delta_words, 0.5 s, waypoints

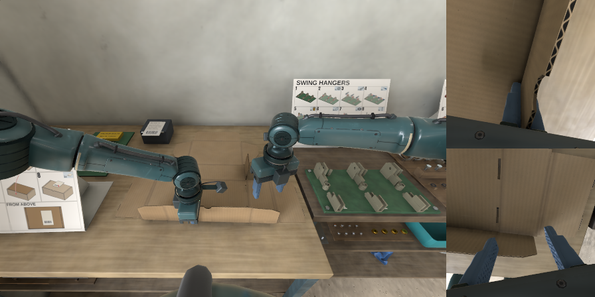R 130 430 336, -1 100 0, 95 1 30, 65. L -88 523 301, 0 100 2, -2 2 -100, 3. Base. Camera 538, 0 63 77, 100 0 0

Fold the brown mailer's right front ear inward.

R right 48 down 43 near 26 ccw 20 L left 1 down 9 near 4 tipnear 1 ccw 1 close 3 B500500500
